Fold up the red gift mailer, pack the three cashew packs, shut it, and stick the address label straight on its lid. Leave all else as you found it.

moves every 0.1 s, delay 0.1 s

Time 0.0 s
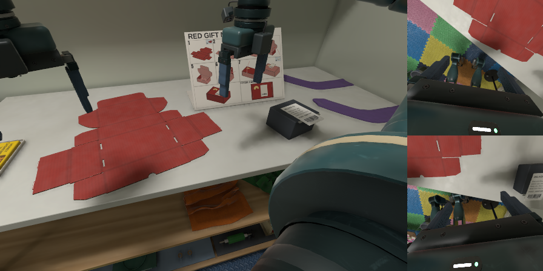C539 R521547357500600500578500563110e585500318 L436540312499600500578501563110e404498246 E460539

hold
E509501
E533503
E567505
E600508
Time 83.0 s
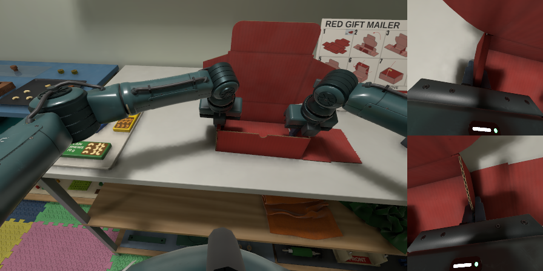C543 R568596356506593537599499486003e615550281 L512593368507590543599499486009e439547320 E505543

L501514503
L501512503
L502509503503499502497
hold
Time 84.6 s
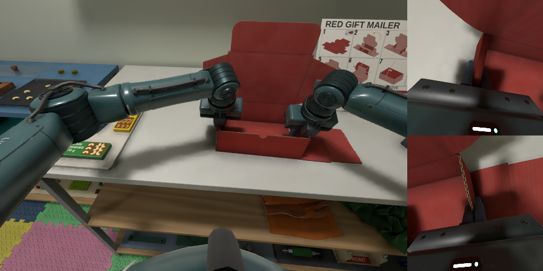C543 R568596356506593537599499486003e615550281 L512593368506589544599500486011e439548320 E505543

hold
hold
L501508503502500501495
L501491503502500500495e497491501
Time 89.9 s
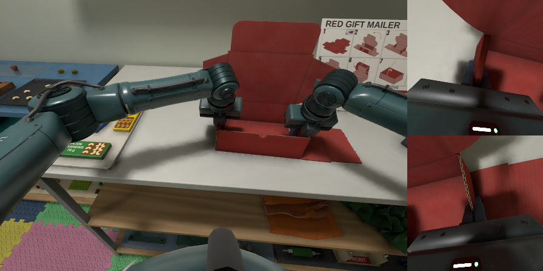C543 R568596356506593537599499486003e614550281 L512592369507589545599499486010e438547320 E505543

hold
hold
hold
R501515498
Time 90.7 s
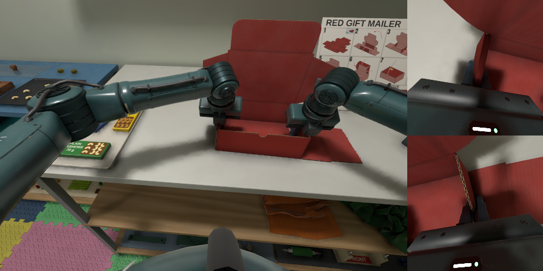C543 R569595355508594535599497485015e614549280 L512592368507589544599499486009e438547319 E505543

hold
hold
R500502502499500500511
R500483502
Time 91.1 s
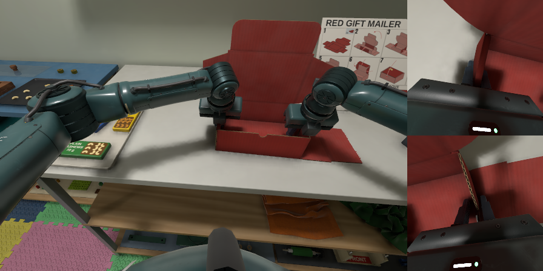C543 R568595355508594534599497486025e614549281 L512592368507589544599499486009e438547319 E505543

R502461502
R508452500
R516456499500500501500
R531473496501500503500
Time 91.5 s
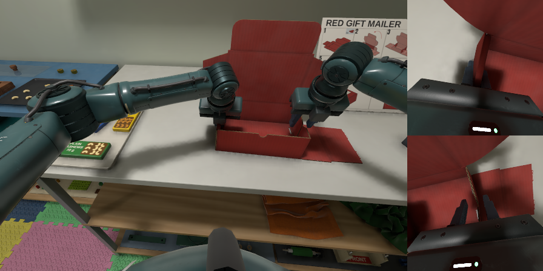C543 R569581355508594534599497486036e614544282 L512592368507589544599499486009e438547319 E505543

R544490493501500505500
R551502492501500505500e525499462
R551507493501500505500e521497464
R549515497501500506500
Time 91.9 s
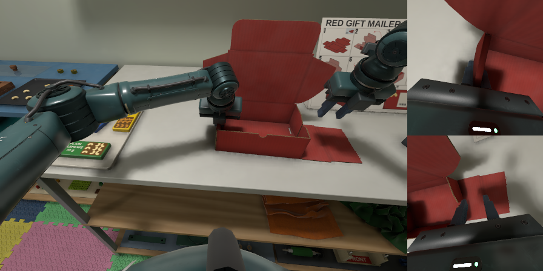C543 R585573351502593536599503486036e622542270 L512593368507589544599499486009e438547319 E505543

R545525500502500506500
R535537502501500505500
R524542503501500503500
R512529503
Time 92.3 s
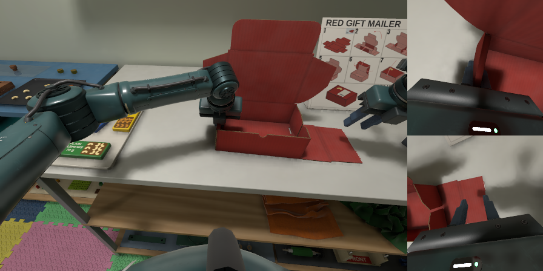C543 R604582349495592538598511487036e628543258 L512592368507589544599499486009e438547319 E505543

R505512502
hold
hold
hold
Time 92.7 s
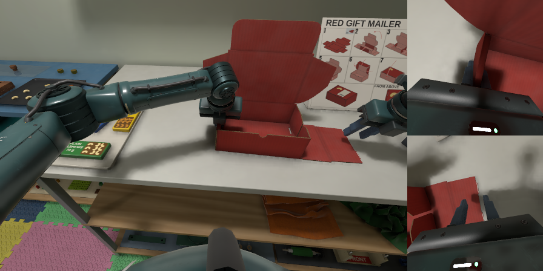C543 R607589350494592539598512487036e629545256 L512592368507589544599499486009e438547319 E505543

R499510501499501500500
R499517500499502500500
R499518501
R500514501
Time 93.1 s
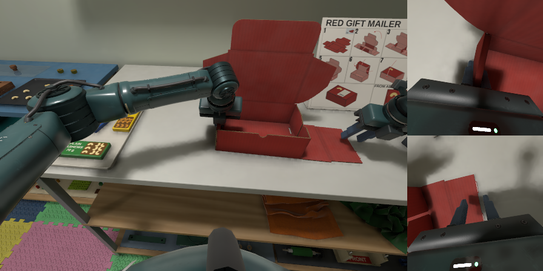C543 R607593349495592539598512485036e628546256 L512592368507589544599499486009e438547319 E505543

R499510502
R498508502
R492506503
R486505504
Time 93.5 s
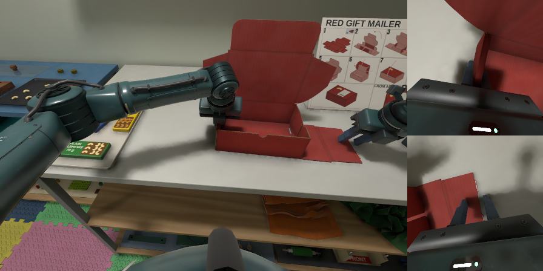C543 R606595349495592539598512485037e628547256 L512592368507589544599499486009e438547319 E505543

R487505504
R493504503
R495501503
R494497503
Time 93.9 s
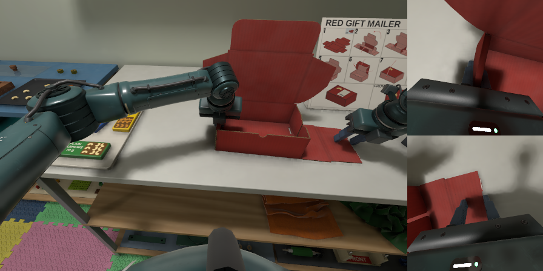C543 R603596349496592539598511484037e628547257 L512592368507589544599499486009e438547319 E505543

R493492503
R492489503
R491488503
R489489504
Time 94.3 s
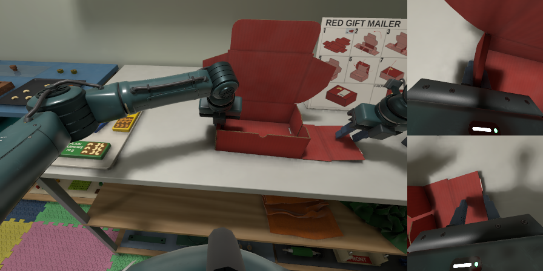C543 R603591350497592539598510484038e628546257 L512592368507589544599499486009e438547319 E505543

R488490504
R487490504
R486492504
R488494504500499503500
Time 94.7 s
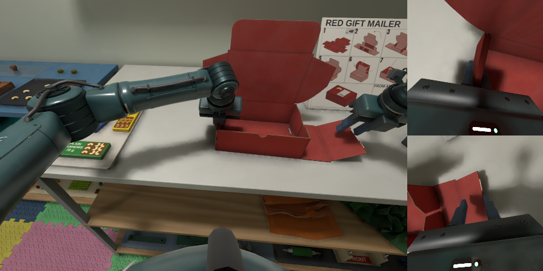C543 R601585350497592539598510484038e627545259 L512592368507589544599499486009e438547319 E505543

R498497502500499504500
R510501501500499504500
R520512500500499505500
R522522499500500506500e505500485
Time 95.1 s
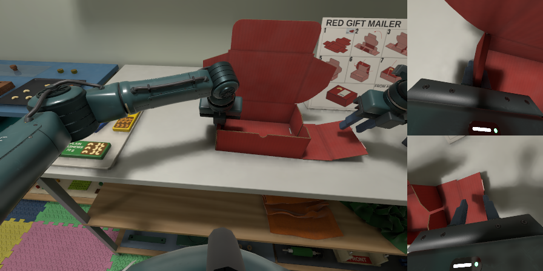C543 R602584350493592539598514485036e628545258 L512592368507589544599499486009e438547319 E505543

R515528500500500505500
R505528501501500505500
R492520503501500504500
R484508505500500503500
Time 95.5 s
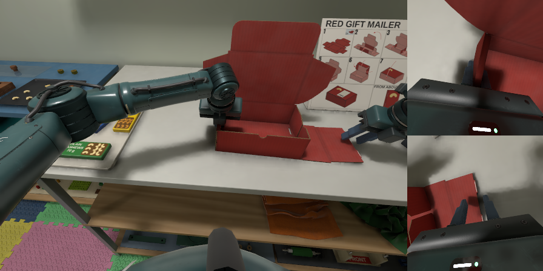C543 R607594349487590540597521485036e629546254 L512593368507589544599499486009e438547319 E505543

R483496505500500503500
R489488503500500505486
R486483503501499510500
R483482504501499514480
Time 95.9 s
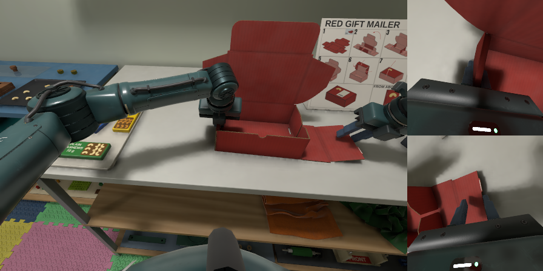C543 R603591350483589542595526484032e629547255 L511593368507590544599499486009e438547319 E505543

R478485505501498516500
R484490505501499515500
R491499503502499512500
R495507503501500509500
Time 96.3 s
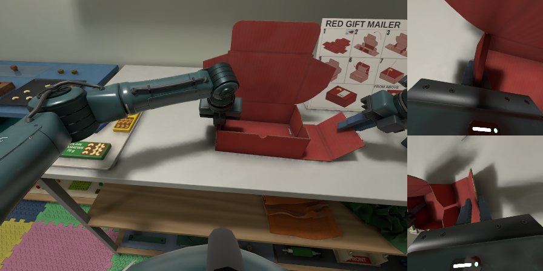C543 R597584350465583544588544486017e629546254 L512593368507590544599499486009e438547319 E505543

R498509502500500506500
R499505502
hold
R500502503500500500483
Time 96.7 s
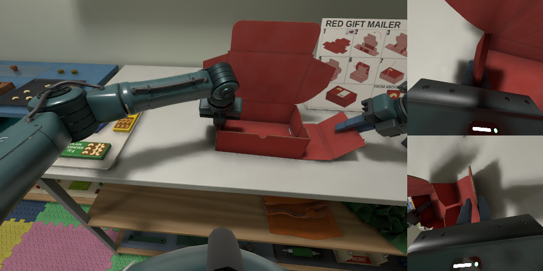C543 R596586350460580544585550487016e629547253 L512593368507590544599499486009e438547319 E505543

hold
hold
hold
hold
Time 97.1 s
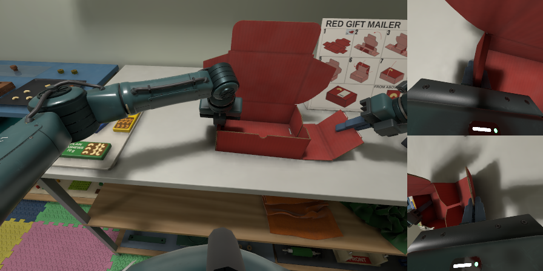C543 R595586351459579545585551487002e629548253 L512593368507590544599499486009e438547319 E505543

hold
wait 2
R499486502498500490500
R492470503497500483500
R483464504497500480500
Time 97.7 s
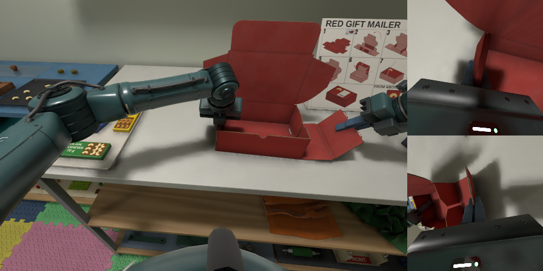C543 R595585351459580544585551487002e629547254 L512593368507590544599499486009e438547319 E505543

R476467505497500481500e489483531
R469471507497500481500e484482537
R465477508497500481500 L498527501
R463485508498500482500
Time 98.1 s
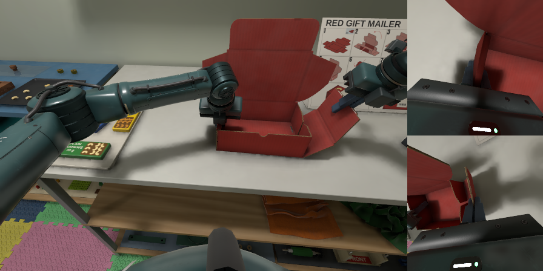C543 R584568352488591540597520485002e624540267 L512593368509590544599498485009e438547319 E505543

R465490507498500484532
R477495506499500490500
hold
hold
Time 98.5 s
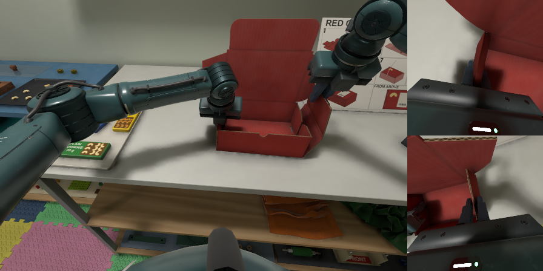C543 R571562354509592537599497484016e614535282 L512593368508590544599498485009e438547319 E505543

hold
hold
R501502502
R509498501499500502500
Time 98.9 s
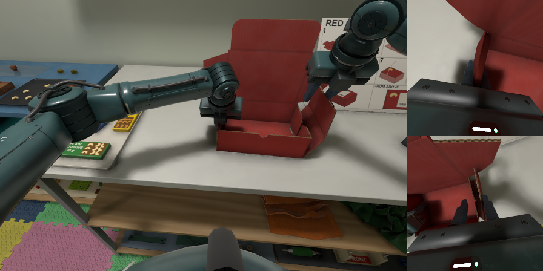C543 R570563355509592537599497484034e614535282 L512593368508590544599499485009e438547319 E505543

R517494499500500505500
R522493499501500510500
R523497499501499514500
R524498499502500516500
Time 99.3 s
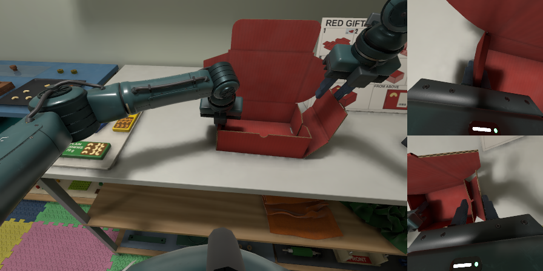C543 R577560353499592538599507484034e618536277 L512593368508590544599499485009e438547319 E505543

R524498499502500516500
R525500499502500516500
R529503500502500516500
R534509501502500516500
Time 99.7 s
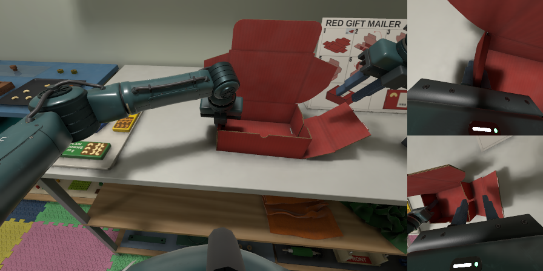C543 R587559352480589541595528485034e624539266 L512593368507590544599499485009e438547319 E505543

R536513501502499516466
R530514500502500515500
R520513500502500512500
R509509501501500506500
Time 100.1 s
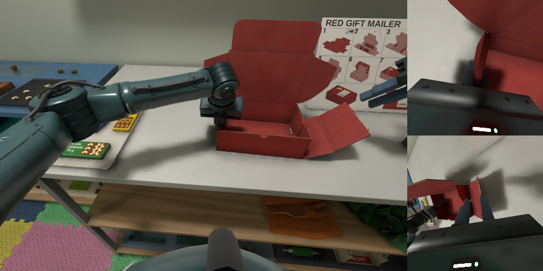C543 R601563351459579545585552487019e628542256 L512593368507590544599499485009e438547319 E505543

R503505502500500502500
hold
hold
hold
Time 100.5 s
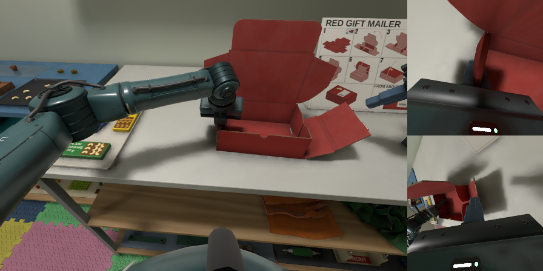C543 R603564351456577546583555488000e629543254 L512593368507590544599499485009e438547319 E505543

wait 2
R509516501500500504500
R516531501500500508500
R512541501500500510500e502508490
R499542503501500509500e501508493
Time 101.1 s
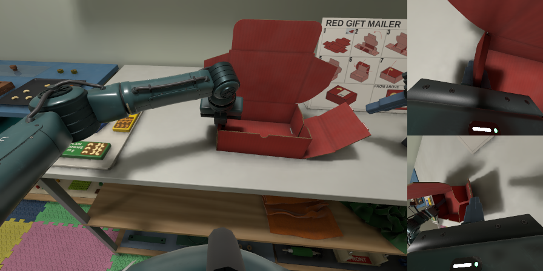C543 R606570350451575546580559488000e629545252 L512593368507590544599499485009e438547319 E505543

R485535505501500507500
R476525506500500505500
R471520506500500504500
R471517506500500504500
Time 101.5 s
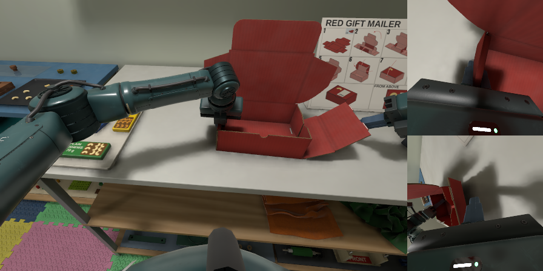C543 R601584351444568547573568489000e629549251 L512593368507590544599499485009e438547319 E505543

R472506507501500505500
R474493508502501507535
R475486509502501507500
R473487509501501506540
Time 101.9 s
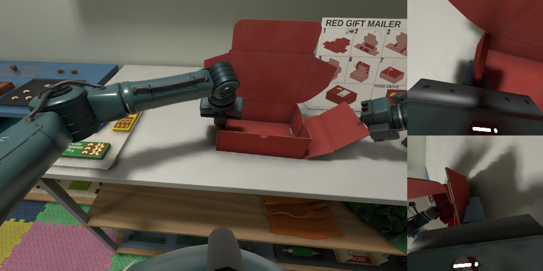C543 R590585354439563549567573490002e629551252 L512593368507590544599499486009e438547319 E505543

R471489510501501503540
R473490510502501501540
R475490510502501500540
R478491509501502500500
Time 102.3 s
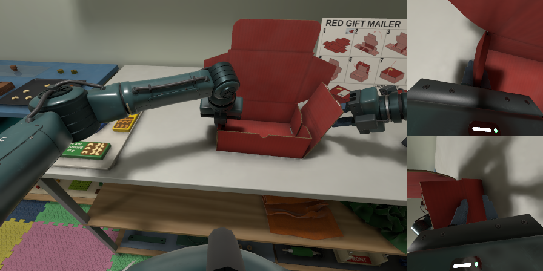C543 R579579356437559550563577490039e627551256 L512593368507590543599499485009e438547319 E505543

R479493508
R478495508501501500500e497497509 L498527501502499502500
R480500508501501500500
R483505507500501499500
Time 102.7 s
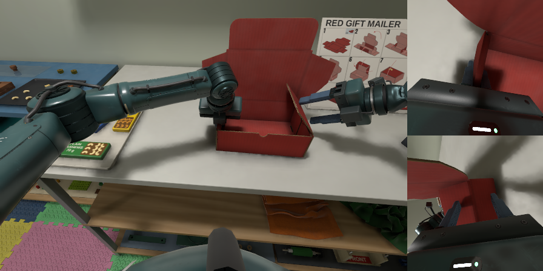C543 R571575359438558553563577490069e626551259 L512593368509590543599498485009e438547319 E505543

R489512505499500496500
R494517504499500492500
R495521503498500489500
R495524503497500487492
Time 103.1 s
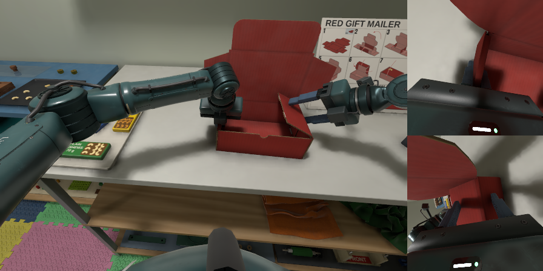C543 R566577361441560554566574490070e625551262 L512593368507590544599499486009e438547319 E505543

R496523502496500484500
R495521502496499483489
R496518503496499482500
R496517503496499482490
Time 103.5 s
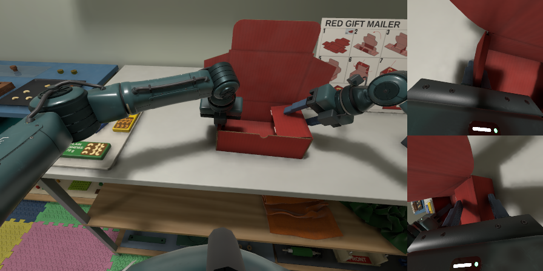C543 R565583361458574552582555487055e623549267 L512593368507590544599499486009e438547319 E505543

R497517502496500482500
R497517502496500483492e490494517
R499518502495499483500
R498518502495499483493
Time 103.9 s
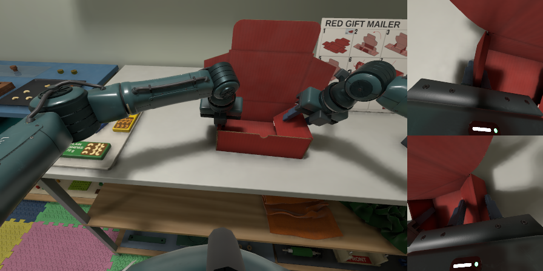C543 R566586361481585549594529485041e620546274 L512593368507590544599499486009e438547319 E505543

R500516501496500482500
R499515501496500483494
R501514501496500483500
R501512502496499484490
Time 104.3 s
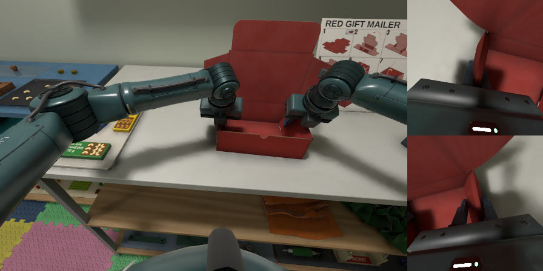C543 R567590361505589545599503484031e614545281 L512593368507590543599499486009e438547319 E505543

R501510501497499493490
R502509501498500500490
R504510500499500504490
R505509500499500505490
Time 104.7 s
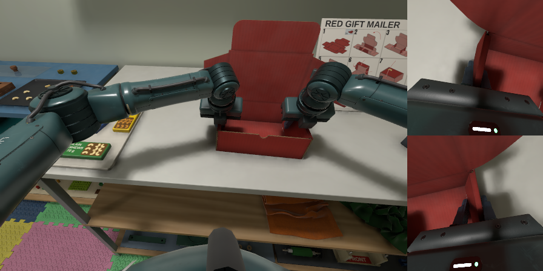C543 R568591361512589544599494485027e613544283 L512593368507590543599499486009e438547319 E505543

R506508500499501506490
R506507500498501505490
R505506500498501500491
R503505501498501495492
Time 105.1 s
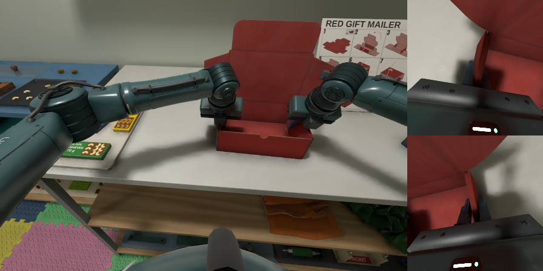C543 R569591361502589545599505485015e616545279 L512593368507590543599499486009e439547319 E505543

R503505501498501495493
R502505501498500498494
R501505501498500499495
R501504501498500500495
